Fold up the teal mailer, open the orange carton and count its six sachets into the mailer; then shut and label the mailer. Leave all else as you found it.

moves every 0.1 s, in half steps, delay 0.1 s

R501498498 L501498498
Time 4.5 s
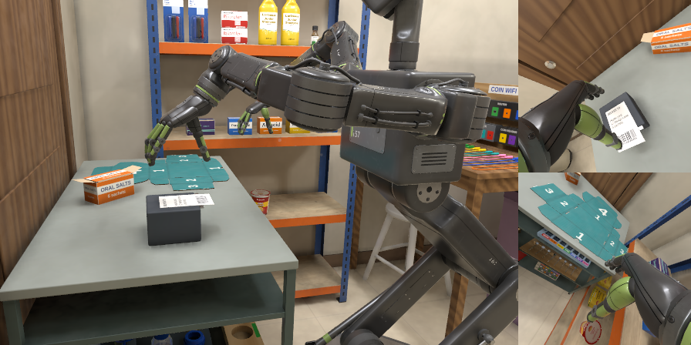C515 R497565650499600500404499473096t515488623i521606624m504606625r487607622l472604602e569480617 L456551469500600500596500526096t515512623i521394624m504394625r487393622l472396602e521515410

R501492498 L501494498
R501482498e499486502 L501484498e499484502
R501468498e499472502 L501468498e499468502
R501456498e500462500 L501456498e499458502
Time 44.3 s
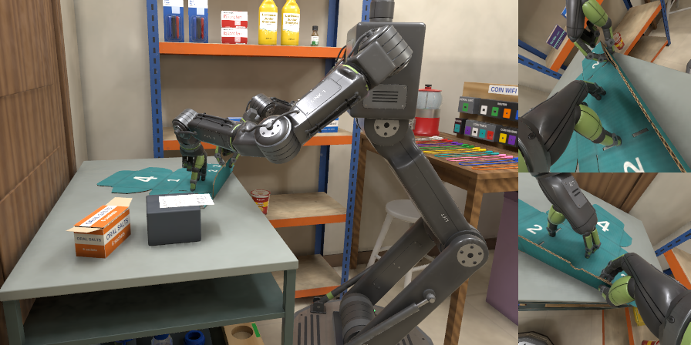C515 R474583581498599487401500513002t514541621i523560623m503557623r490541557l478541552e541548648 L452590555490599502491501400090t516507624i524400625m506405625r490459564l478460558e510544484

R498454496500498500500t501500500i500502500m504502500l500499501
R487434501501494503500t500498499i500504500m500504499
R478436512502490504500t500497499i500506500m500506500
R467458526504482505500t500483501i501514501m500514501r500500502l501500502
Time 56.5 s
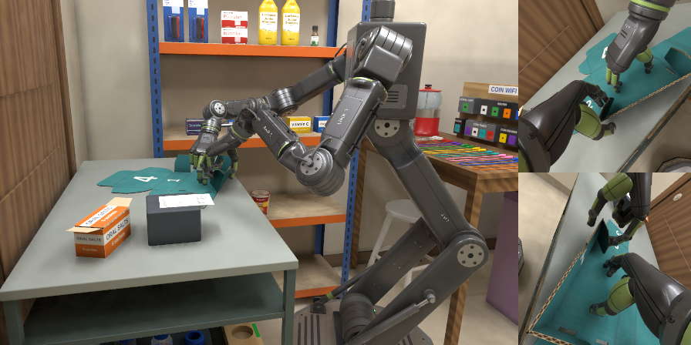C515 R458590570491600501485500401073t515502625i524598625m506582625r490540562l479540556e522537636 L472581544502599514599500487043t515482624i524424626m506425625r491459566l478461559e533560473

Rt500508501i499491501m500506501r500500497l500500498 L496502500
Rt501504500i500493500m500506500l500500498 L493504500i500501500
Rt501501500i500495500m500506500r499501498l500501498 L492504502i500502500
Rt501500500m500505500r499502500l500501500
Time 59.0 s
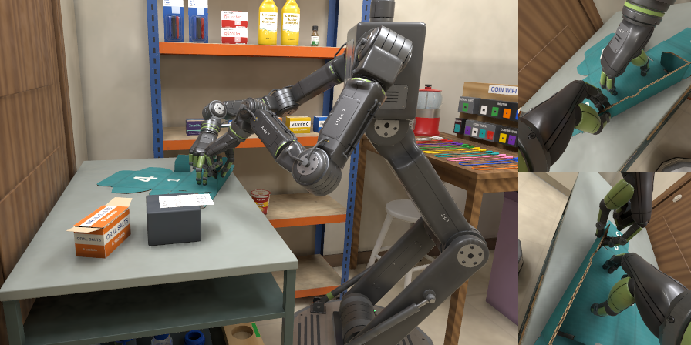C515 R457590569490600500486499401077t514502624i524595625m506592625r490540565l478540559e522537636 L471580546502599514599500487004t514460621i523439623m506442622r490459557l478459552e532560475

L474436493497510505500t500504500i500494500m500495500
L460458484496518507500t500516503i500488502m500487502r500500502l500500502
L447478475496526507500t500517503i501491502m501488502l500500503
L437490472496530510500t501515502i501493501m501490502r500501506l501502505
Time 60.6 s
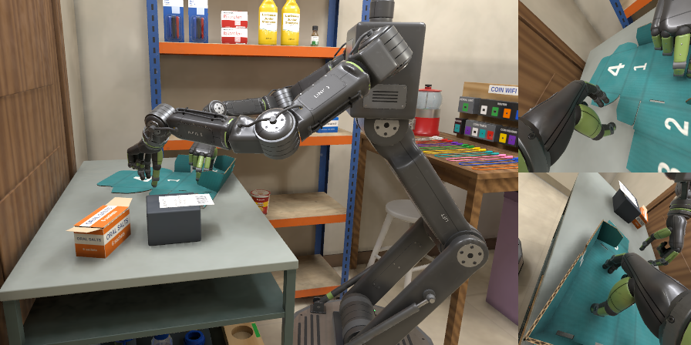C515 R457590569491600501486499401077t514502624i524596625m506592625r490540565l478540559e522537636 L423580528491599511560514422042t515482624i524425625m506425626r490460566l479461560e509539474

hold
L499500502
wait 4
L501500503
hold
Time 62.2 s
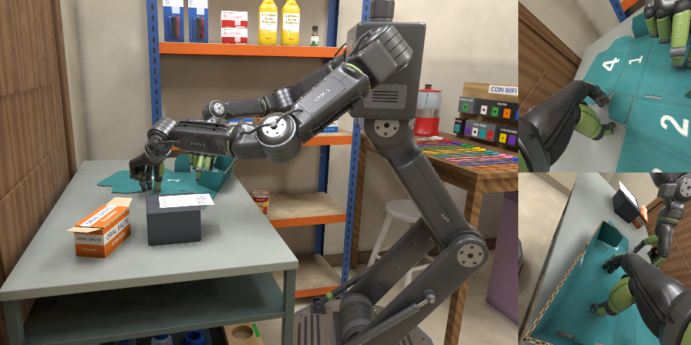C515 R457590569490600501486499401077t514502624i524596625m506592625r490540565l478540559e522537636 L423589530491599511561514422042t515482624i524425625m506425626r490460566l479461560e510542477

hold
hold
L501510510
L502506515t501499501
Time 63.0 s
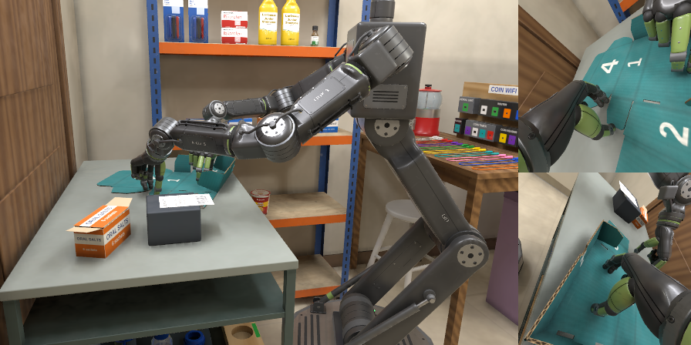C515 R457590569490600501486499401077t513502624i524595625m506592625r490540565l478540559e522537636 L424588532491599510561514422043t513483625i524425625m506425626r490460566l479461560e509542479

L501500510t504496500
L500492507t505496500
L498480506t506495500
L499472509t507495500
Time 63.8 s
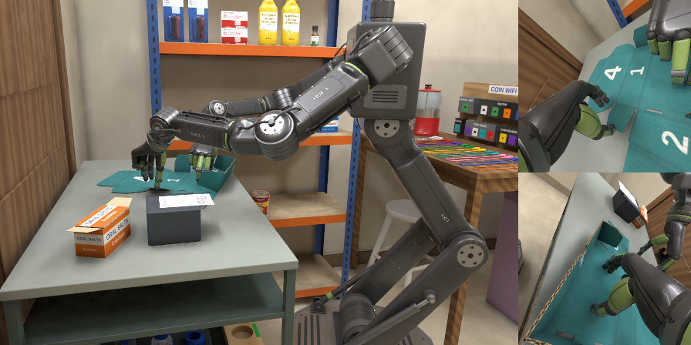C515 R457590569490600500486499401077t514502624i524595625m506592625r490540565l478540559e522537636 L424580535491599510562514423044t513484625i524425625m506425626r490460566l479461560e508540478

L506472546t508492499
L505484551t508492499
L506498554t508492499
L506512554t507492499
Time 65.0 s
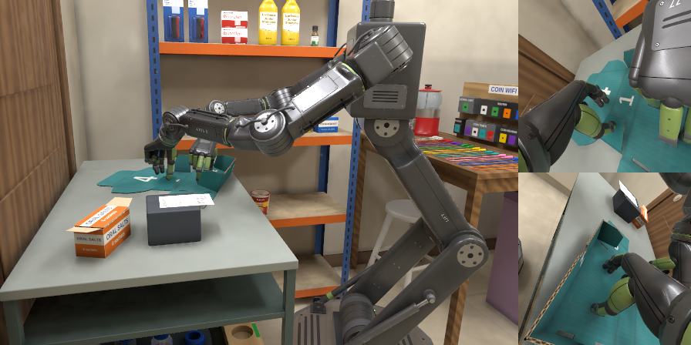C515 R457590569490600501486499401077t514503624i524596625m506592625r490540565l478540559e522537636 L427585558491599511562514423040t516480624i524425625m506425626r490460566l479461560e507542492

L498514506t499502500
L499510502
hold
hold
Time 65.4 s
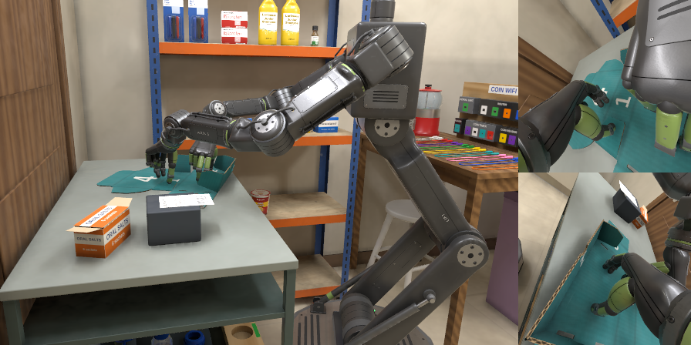C515 R457590569490600501485499401077t513503624i524596625m506592625r490540565l478540559e522537636 L427586559491599511562514423043t514483624i524425625m506425626r490460566l479461560e507542493

L499480487500516500500t501490500i500510500m500506499
L500452474500532500500
L498440470499538502500t501495500i500504500m500505500
L500452474496538502500t501496500i500502500m500504500
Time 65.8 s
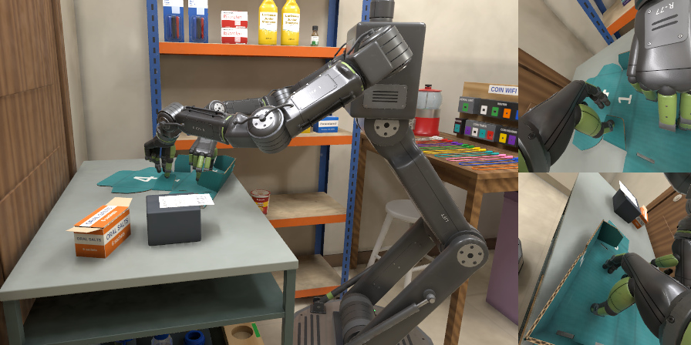C515 R457590569490600501486499401077t514503624i524596625m506592625r490540565l478540559e522537636 L427580555493599511549513414028t515475624i524433625m506430625r490460566l479461560e505539491

L499464476493536500500t501496499i500502500m500501500
L498470477491536499500t502483495i499509498m500507497r500500498l500500498
L497476479492536502500t500501500i500499500m500501500r499500500l501500500
L498482477491536504500t501490498i499504499m500506499r500500499l500500499
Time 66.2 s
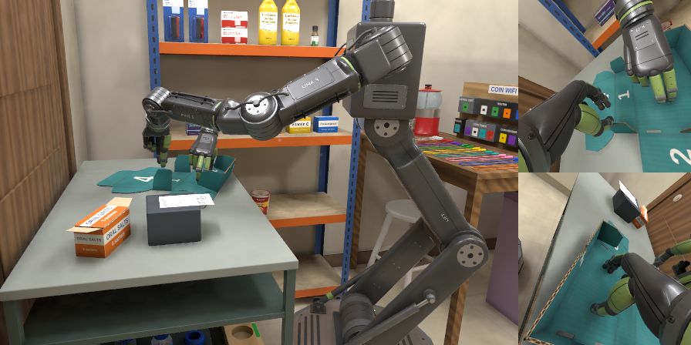C515 R457590569490600501486499401077t514503624i524596625m506592625r490540565l478540559e522537636 L428572549494600507520508402013t516465622i523438624m506436624r490460565l479461559e499530491

L499490476489534502500t499508502i501496501m500497501r500500501l500500501
L500498478490532501500t500494498i500504499m500503499r500500499l500500499
L500512481493526500500t499507502i501497501m500497501r500500501l500500501
L499526487494518501500
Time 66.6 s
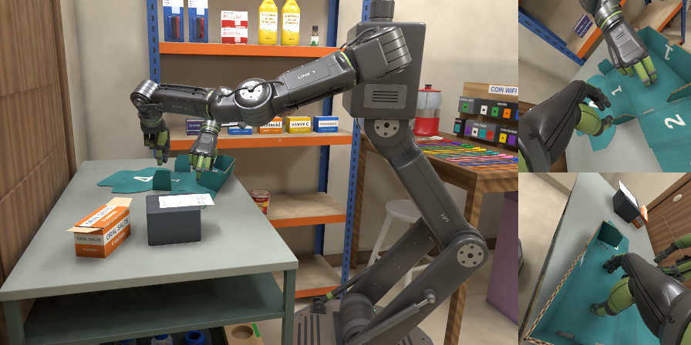C515 R457590569490600501486499401077t514503624i524596625m506592625r490540565l478540559e522537636 L428571543493600502496502400014t515466622i523438624m506436624r490460565l478461559e496523495

L499544494
L498550499
L500534500500500500500l501500500
L499510502
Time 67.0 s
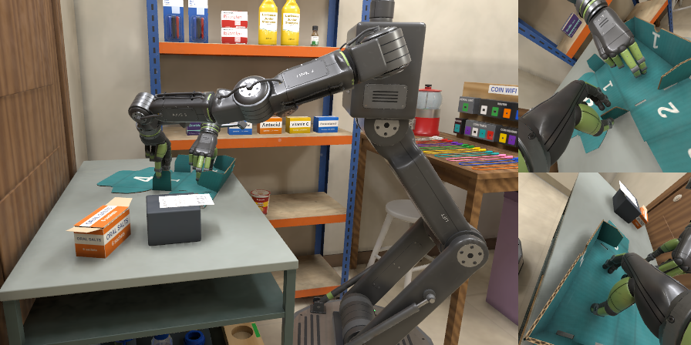C515 R457590569491600501486499401077t514502624i524596625m506592625r490540565l478540559e522537636 L428580543493600501492500400022t515472624i524434625m506434625r490460566l478461560e496523499

hold
hold
Lt500495500i500505500m500504500
hold
Lt500495500i500505500m500504500
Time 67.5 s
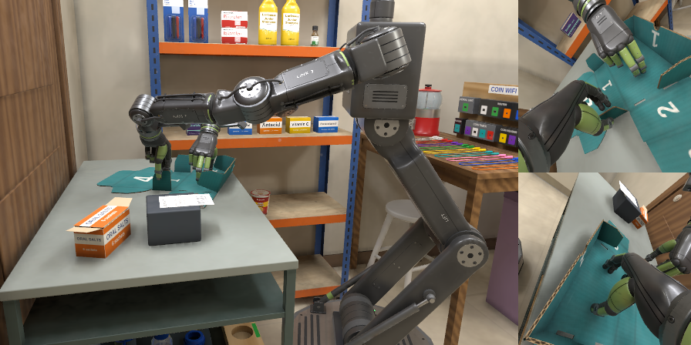C515 R457590569490600501486499401077t514502624i524596625m506592625r490540565l478540559e522537636 L428580543493600501492500400016t515468625i524438625m506437625r490460566l479461560e496523499

Lt500495500i500505500m500504500
Lt500495500i500505500m500504500
Lt500495500i500505500m500504500
Lt500495500i500505500m500504500
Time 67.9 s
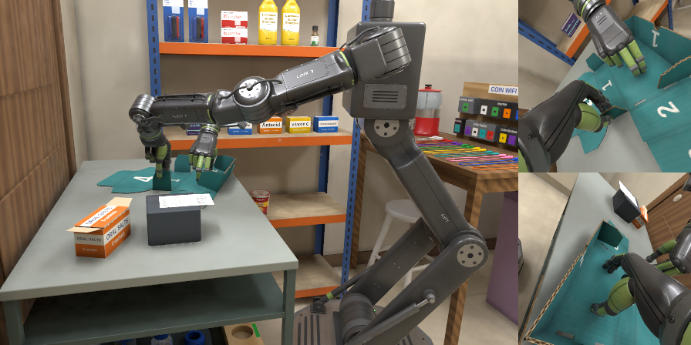C515 R457590569490600501486499401077t514502624i524596625m506592625r490540565l478540559e522537636 L428580543493600501492500400006t515463625i524444625m506442625r490460566l479461560e496523499

Lt500495500i500505500m500504500
Lt500495500i500505500m500505500
Lt500500499i499501499m500505500
Lt500496499i499503499m500500499
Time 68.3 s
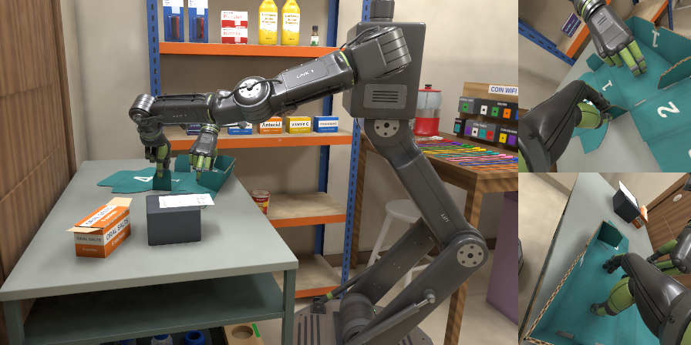C515 R457590569490600501486499401077t514502624i524596625m506592625r490540565l478540559e522537636 L428580543493600501492501400000t515461625i525447626m506445626r490460566l479461560e496523499

Lt501491497i499504498m500501499r500500499l500500499
Lt501486495i499506498m500502498r500500497l500500497
Lt501486495i498507498m499505498
Li498508497r500500497l501500497
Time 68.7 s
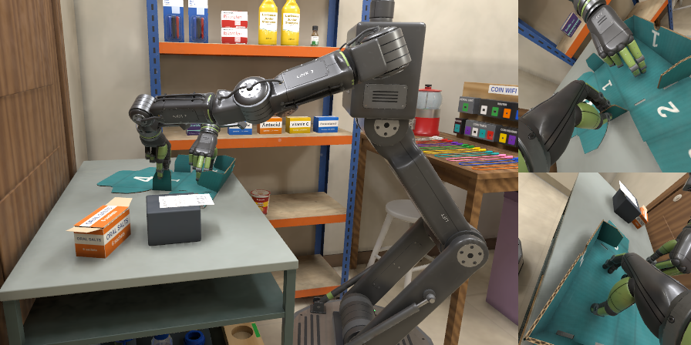C515 R457590569491600501486499401077t514502624i524596625m506592625r490540565l478540559e522537636 L428580543493600501493500400000t515459624i525446626m506445625r490460564l479461557e496523499

Lr500500497l501499498
L506492499499500502500r500500497l501499498
L517484496500500504500r500500497l500500498
L529482495501500506500e522538433
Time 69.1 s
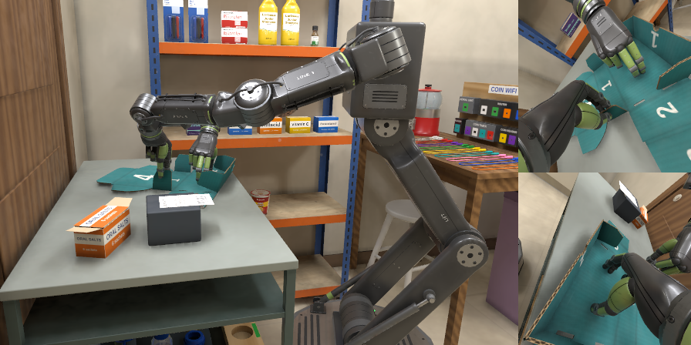C515 R457590569491600501486499401077t514502624i524596625m506592625r490540565l478540559e522537636 L429579542491600501493500400000t515460625i525447626m506446625r490460560l479460555e498527494

L538484496500502507500r500499497l500500498
L545490496502502508500
L550498496503500507500
L549506498501500506500t504487496r500499498l500499498
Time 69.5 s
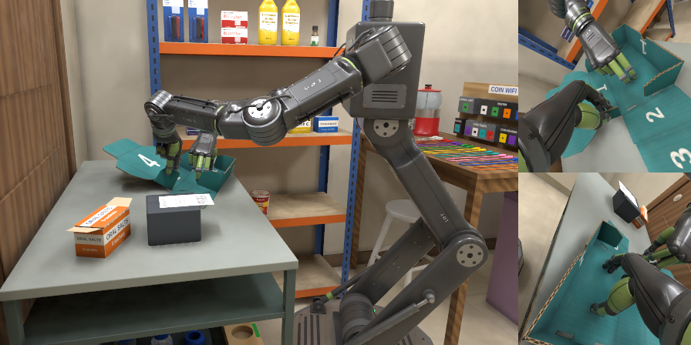C515 R457590569491600501486499401077t514502624i525596625m506592625r490540565l478540559e522537636 L437577541485599501492500400000t512460624i525447626m506446625r490459558l479460553e503533483

L544514498
L537522498498500492500t506487496r499499499
L529526499498500485500
L519526500498502477500t507486495r499498499l500499500
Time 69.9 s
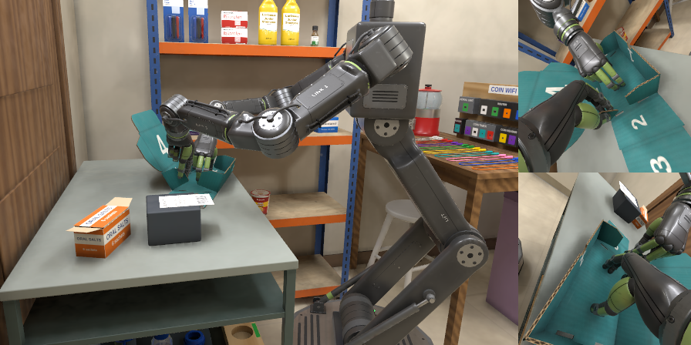C515 R457590569491600501486499401077t514502624i524596625m506592625r490540565l478540559e522537636 L445580540485599501493500400000t512460625i525447626m506446625r490458556l478459551e508539476

L510524499497502475500
L504520500497500479500
L504518500496500483500
L502512501498500489500
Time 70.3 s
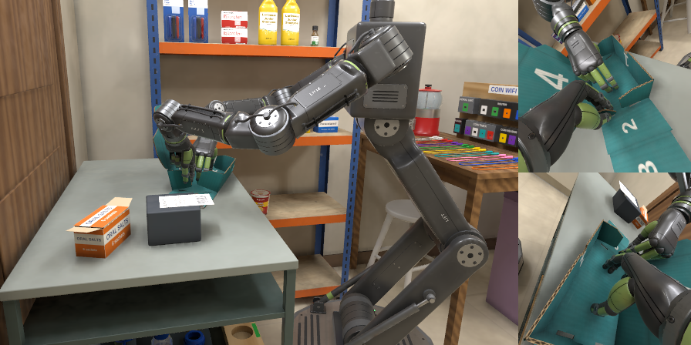C515 R457590569490600501486499401077t514502624i524596625m506592625r490540565l478540559e522537636 L447583540500600501492500400000t513459624i525447626m506446625r490457556l478458551e506538480

Lt506487496i497509497
hold
hold
L500510500t506483494i497511496m500506497r500500501
Lt507471486i495517492m500512494l501501501
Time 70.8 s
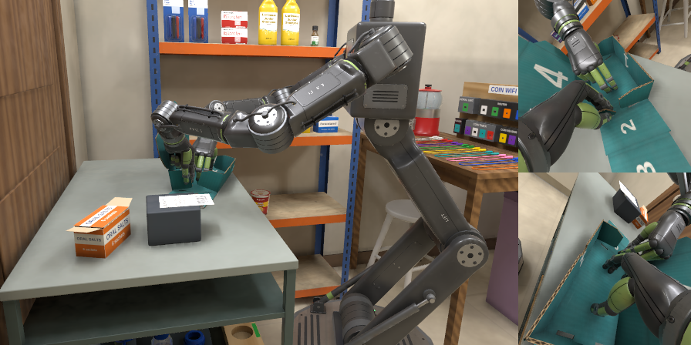C515 R457590569490600501486499401077t514502624i524596625m506592625r490540565l478540559e522537636 L447583540503600500492500400000t514460625i524447626m506446625r490457556l478458551e506537481

L500512500t509460476i493523488m499517490
L502514501t509459476
L502520501t509460476r500500499l500499499
L499526502
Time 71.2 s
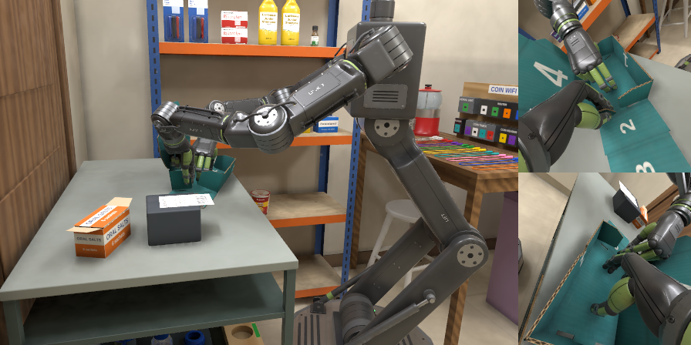C515 R457590569490600501486499401077t514502624i524596625m506592625r490540565l478540559e522537636 L448584540503600500492500400000t514459624i525448626m507447624r490457557l478459552e506537481

L497530501
L497534498
L497534498t506460476i494521489
L495536497496500495500
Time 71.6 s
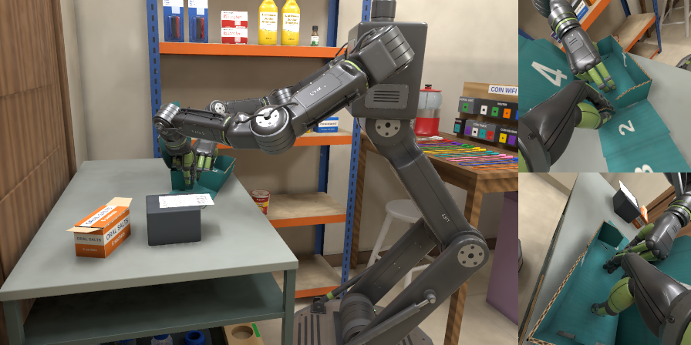C515 R458590569490599501485499401076t512503624i523596625m506592625r490540565l478540559e522537636 L448585541501600501492501400000t515458624i524447626m506447623r490457556l478458551e506538481

hold
hold
L498538496
L502540494
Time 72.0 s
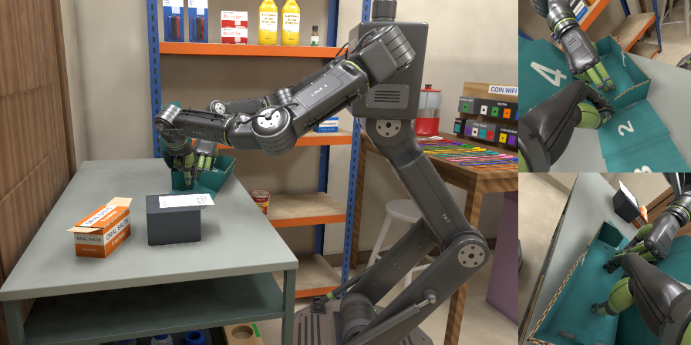C515 R458590569490599501485499401076t512503624i523596625m506592625r490540565l478540559e522537636 L448585541501600502492502400000t514458624i523446626m506447623r490457556l478458550e507539481

L502540494
hold
hold
R502510508501500498500t503506500i501496500m500494500e504498512
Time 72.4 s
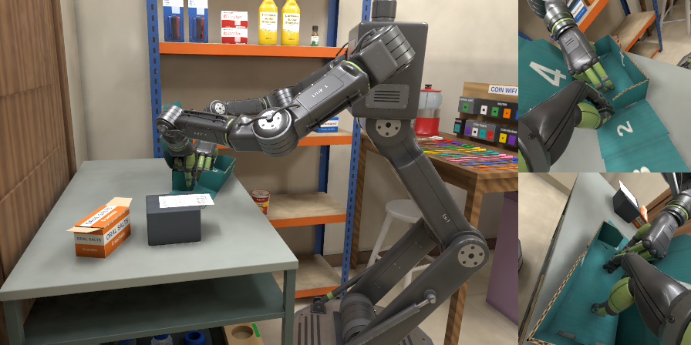C515 R458590569490599501485499401077t512503624i523596625m506592625r490540565l478540559e522537636 L449586541499600502492502400000t514458624i523446626m506447623r490457556l478458550e507539480

R502480504t503520499i500489501m500488499r500501499l501500499e500486519
R500442500497500501500t503534496i500480501m500481498r500500497l501500497
R498416499t504543489i499476499m500477495r500500497
R502420511494500498500t500495501i501501499m500500501r499500500l501500500
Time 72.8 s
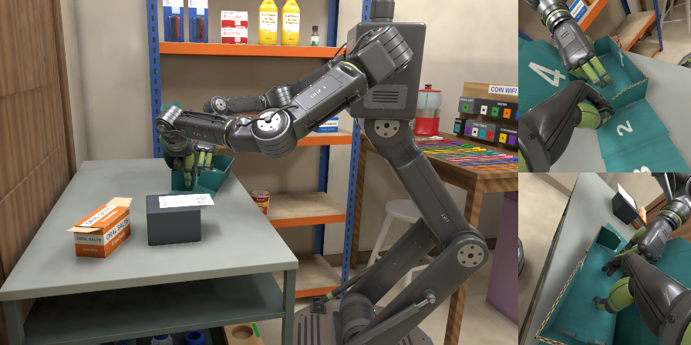C515 R458582569490599501485499401036t516528622i523581626m506577624r490540563l479540557e521532640 L448586541499600502492502400000t514458624i523446626m506447623r490457556l479458550e507540480

R503452514t499491504i501497500m500496503r500500504l500499503
Ri501496500m500500503r500500504
Rt499499501i500488500m500496501l500500502
Ri500495500m500495500 L497502501500500500500
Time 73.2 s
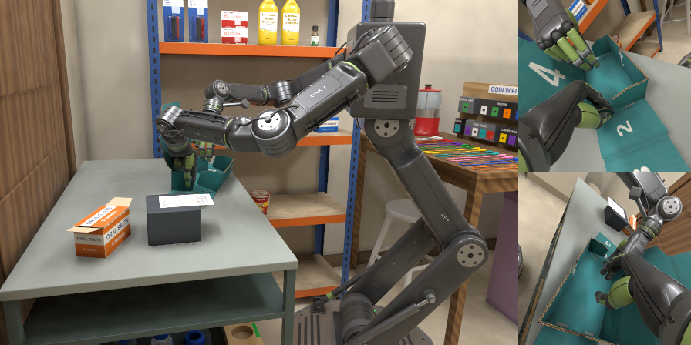C515 R459573571490600498485497401031t515526625i524573625m506571625r490540566l479539559e522530642 L448586541499600502492502400000t514458624i523446626m506447623r490457556l479458550e507540480

R498500499i500496500
R500498500t501517495i499494498m500493497r500500499l500500499
Rt503531488i498486495m500487494r500500497l500500497
Rt505538482i498482494m499483492l501500497 L504508498
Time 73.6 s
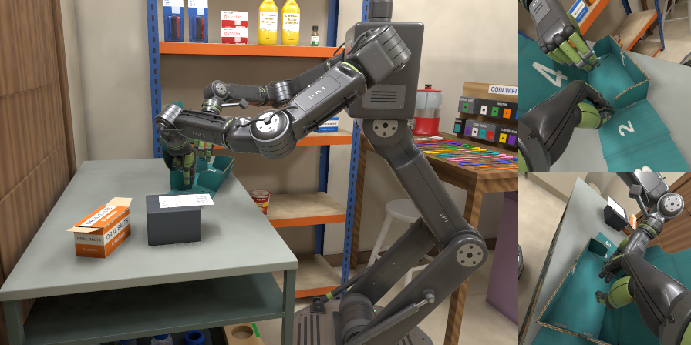C515 R458573571491600498485497401015t515535622i523565624m506564624r490540565l479539559e522530643 L448585541498600502492502400000t514458624i523446626m506447624r490457556l478458551e508540479

Rt499485504i501504502m500505503r500500501l500500501
Rl500500502
R506492516495500497500 L504514498
R512480536487500494500l500500501 L504522498
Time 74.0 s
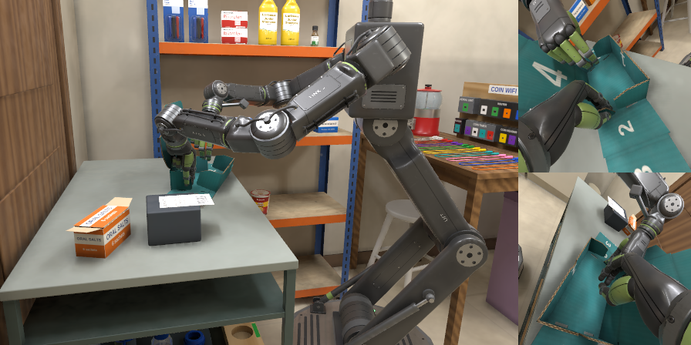C515 R459573571491600498485496401018t515532623i524565625m506565625r490540565l479539559e522530644 L448585541498600502492502400000t514458624i523446626m506447624r490457556l478458551e508540479

R516474549484500492500 L506528499
R516476553484500492500 L504534498
R518482568479500489500 L502534497
R523488586472498484500
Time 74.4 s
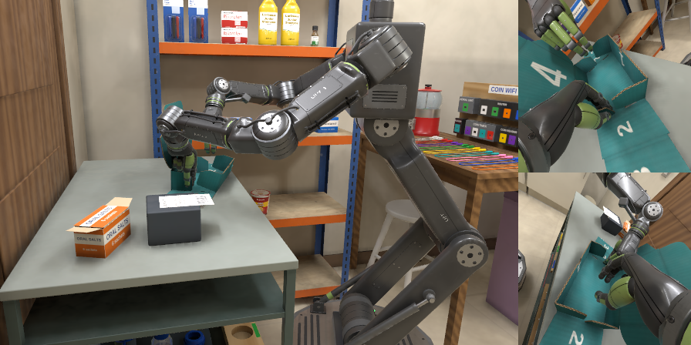C515 R463567582497599485485485402025t515527624i524566625m506567625r490540566l478539560e529531652 L448586541496600503492503400000t514458624i523446626m506447623r490457556l478458550e508540479

R519494567480498487500
R506500528492500495500
hold
hold
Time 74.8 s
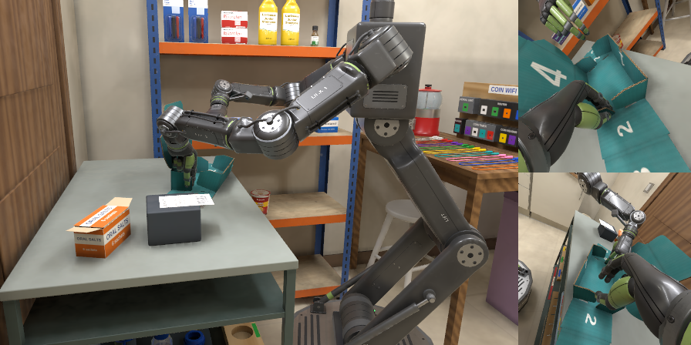C515 R467566593503596473484474405025t515526624i524566625m506567625r490540566l478539560e534532656 L448586541496600503492503400000t514458624i523446626m506447623r490457556l478458550e508540479

hold
R498500499
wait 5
L502532497
hold
R496502500
hold
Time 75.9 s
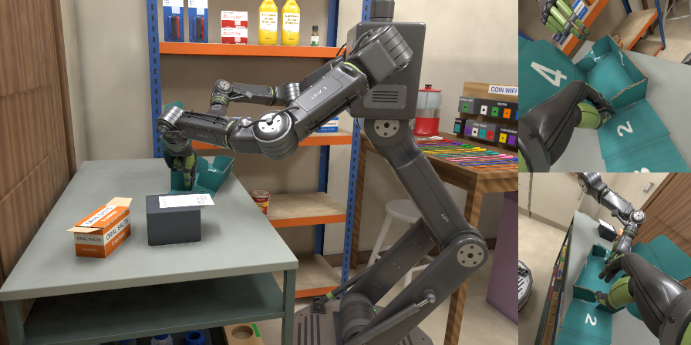C515 R466566593503596473484474405025t515526624i524566625m506567625r490540566l478539560e533532656 L448586541496600503492503400000t514458624i523447626m506447623r490457556l478458550e508540479

hold
R488534504499496487500
R481566507498494477500
R485570505500496478500
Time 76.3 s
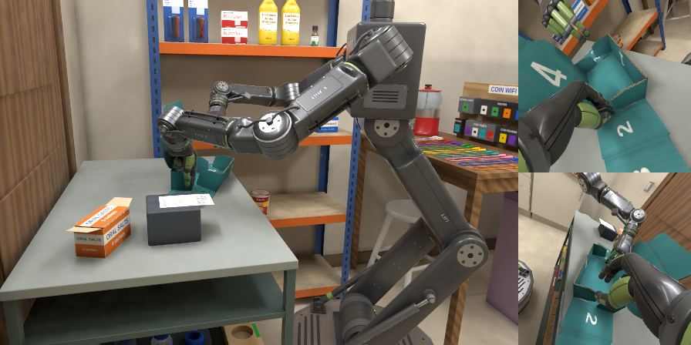C515 R465572593510596473484475405025t515526624i524566625m506567625r490540566l478539560e530534651 L448586541496600503492503400000t514458624i523447626m506447623r490457556l478458550e508540479

R492558502499498483500
R497534501
hold
hold
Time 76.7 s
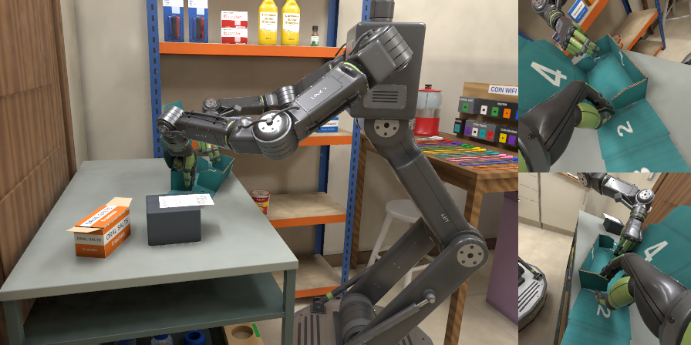C515 R464582594520594472483475405025t515526624i524566625m506567625r490540566l478539560e527535646 L448586541496600503492503400000t514458624i523447626m506447623r490457556l478458550e508541479

hold
Rt500505500i500496500m500495500
hold
Ri500495500m500494500
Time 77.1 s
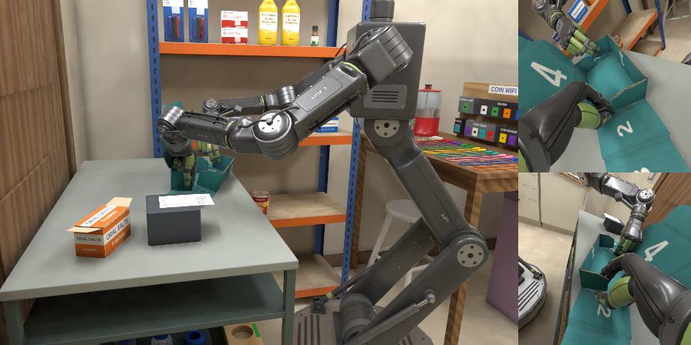C515 R464581594520594472483476405019t515530624i524563625m506563626r490540566l478539560e527535646 L448586541496600503492503400000t514458624i523447626m506447623r490457556l478458550e508540479

Rt500504500i500495500m500494500
Ri500495500m500495500
Rt500503500i500495500m500494499
Rt500504500i500495500m500494499
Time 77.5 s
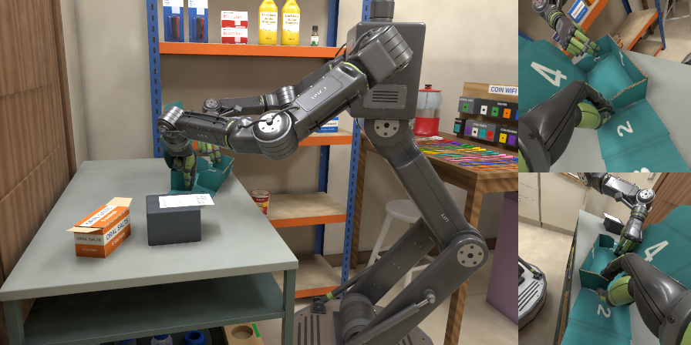C515 R464581594520594472483476405009t515534624i524558625m506557625r490540566l478539560e527535646 L448586541496600503492503400000t514458624i523447626m506447623r490457556l478458550e508540479

Ri500495500m500495500
Rt500504500i500495500m500496500
Rt500504500i500496500
Rt500501499i499499499m500499499
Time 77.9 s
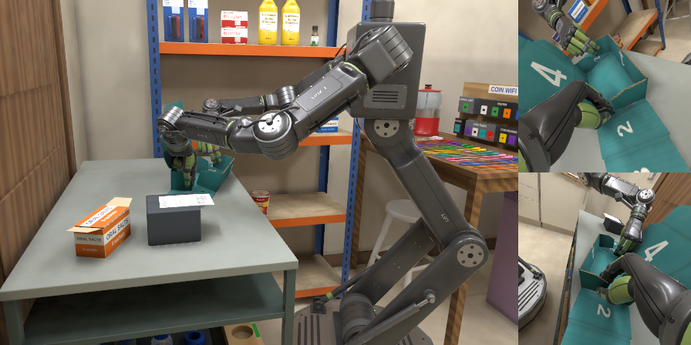C515 R464581594519594472483476405001t515536624i524553626m506552625r490540566l478539560e527535646 L448586541496600503492503400000t514458624i523447626m506447623r490457556l478458550e508540479

R497502501501500498500t500506498i499497499m500498499r500500499l500500499
Rt501510497i498495498m500496498r500500497l501500497
Rt501511497i499494498m500496498
R498500499i499493497m500495497r500500497l501501497
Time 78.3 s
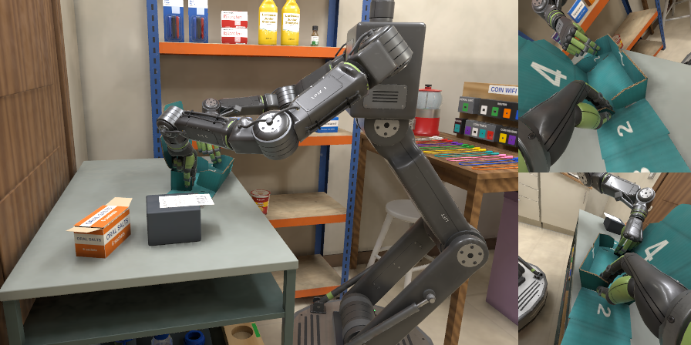C515 R464582594520594473483476404000t516538624i524553626m506551625r490540563l479539557e527535646 L448586541496600503492503400000t514458624i523447626m506447623r490457556l478458550e508540479

Rt500511496m499494497r500500497l501501497
hold
Rm499495498r500500497l500500498
hold
R497500501r500501497l500500498
R493504500499500497500
